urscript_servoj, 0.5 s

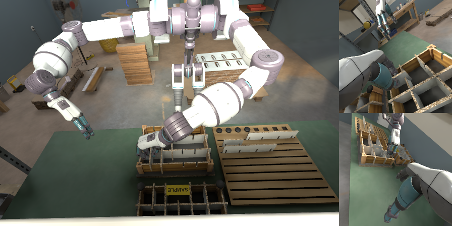R joints 98 86 -82 92 117 -60 -51, 623 -576 187, 0 0 -100, 66 75 0, 119, tips 21 -14 152, 30 130 154, 6 130 155. L joints 104 9 -97 71 112 -46 -42, 741 -245 110, 0 -7 -100, 2 100 -7, 1, tips 21 -48 153, 30 -69 154, 6 -69 154. Torso joints 497. Base. Camera 1139 -123 772, -70 -4 -71, 1 100 -6
servoj([1.7125, 1.5005, -1.4319, 1.6068, 2.0388, -1.0409, -0.8956]) # right
rq_move(0) # right
set_thumb([0.021, -0.014, 0.152]) # right
set_index([0.030, 0.130, 0.154]) # right
set_middle([0.006, 0.130, 0.155]) # right
servoj([1.8190, 0.1606, -1.6851, 1.2308, 1.9619, -0.8110, -0.7258]) # left
rq_move(252) # left
set_thumb([0.021, -0.048, 0.153]) # left
set_index([0.030, -0.069, 0.154]) # left
set_middle([0.006, -0.069, 0.154]) # left
set_torso([0.497])
set_base([0.000, 0.000, 0.0000])

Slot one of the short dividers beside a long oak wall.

servoj([1.7855, 0.1553, -1.6837, 1.2146, 1.9444, -0.8000, -0.7427]) # left
rq_move(255) # left
set_thumb([0.022, -0.059, 0.149]) # left
set_index([0.029, -0.063, 0.151]) # left
set_middle([0.006, -0.066, 0.153]) # left
